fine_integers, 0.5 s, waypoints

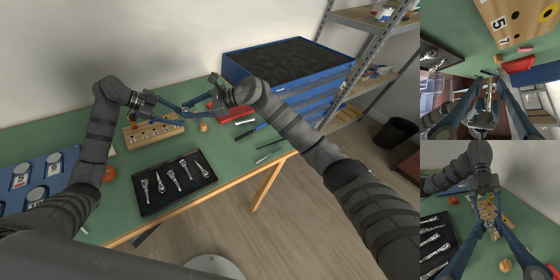R 569 195 169, 0 90 -43, 95 14 29, 23. L 575 224 123, 30 -76 -58, 95 16 28, 32. Camera 97 15 574, 64 12 -75, 19 -98 0
56886,19504,16883,-13024,-18205,-11471,2311,57546,22406,12263,15582,15905,-4700,3200

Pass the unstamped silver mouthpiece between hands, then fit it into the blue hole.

58489,26364,16504,-15359,-16372,-11811,40,48536,33707,17552,14454,16889,-4004,3200
